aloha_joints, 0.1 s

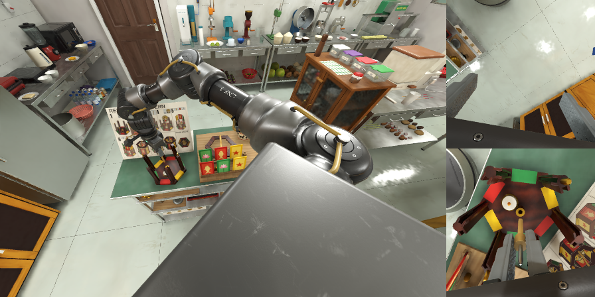R joints 93 14 -119 68 -65 13 -125, 617 -189 168, 0 0 -100, 100 3 0, 15. L joints -30 140 37 99 -77 40 134, 484 409 498, 0 0 -100, 0 100 0, 110. Torso joints 913. Base. Head -49 51. Camera 100 -58 743, 41 -48 -78, -76 -65 0
[-0.530, 2.451, 0.650, 1.735, -1.336, 0.700, 2.334, 1.00, 1.625, 0.243, -2.078, 1.193, -1.127, 0.229, -2.184, 0.13, 0.913, 0.000, 0.000, 0.000, -0.863, 0.892]

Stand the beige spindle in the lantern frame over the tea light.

[-0.530, 2.450, 0.650, 1.736, -1.337, 0.700, 2.334, 1.00, 1.571, 0.227, -2.095, 1.148, -1.084, 0.206, -2.198, 0.00, 0.913, 0.000, 0.000, 0.000, -0.862, 0.891]
